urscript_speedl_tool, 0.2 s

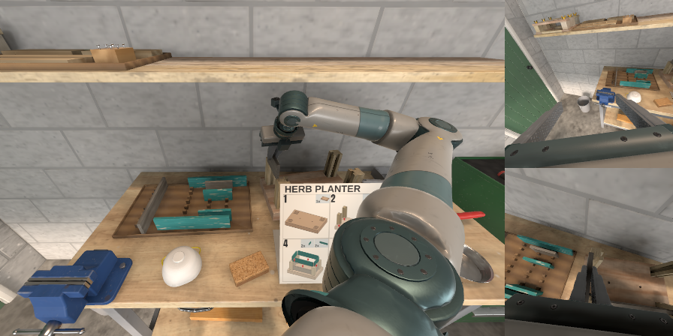R 76 373 612, -10 85 52, 98 0 19, 11. L -427 94 -150, -35 55 76, 92 2 40, 128. Base. Head -49 35. Camera 1490, 0 57 82, 100 0 0

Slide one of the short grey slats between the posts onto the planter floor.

speedl(in_tool([0.026, 0.062, 0.032, 0.00, 0.00, 0.00]), a=5) # right
rq_move(255) # right
speedl(in_tool([0.001, 0.002, 0.000, 0.00, 0.00, 0.00]), a=5) # left
rq_move(0) # left
set_base([0.000, 0.000, 0.00])
set_head([0.00, 0.00])
